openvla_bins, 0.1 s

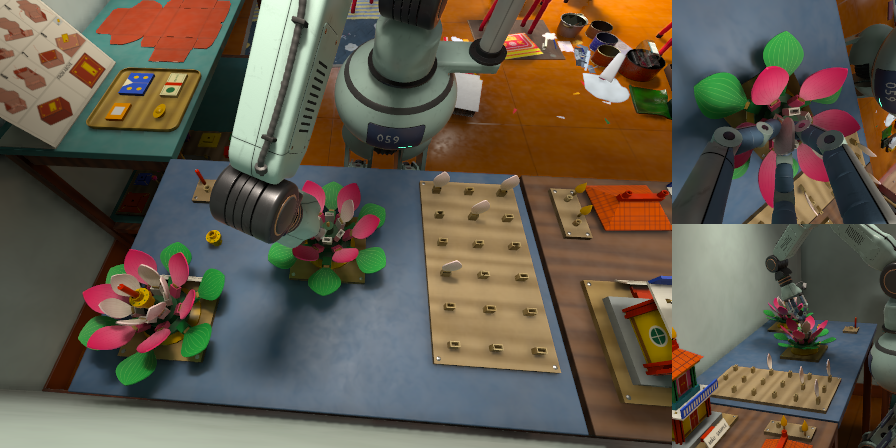R -56 -1 599, 13 9 99, 86 -50 -7, 1, tips 0 -12 147, 5 3 147, -6 4 146. Base. Camera 652, -1 -51 -86

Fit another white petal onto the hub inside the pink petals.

128 129 131 128 128 128 0 128 128 128 128 128 128 128 128 128 128 128 128
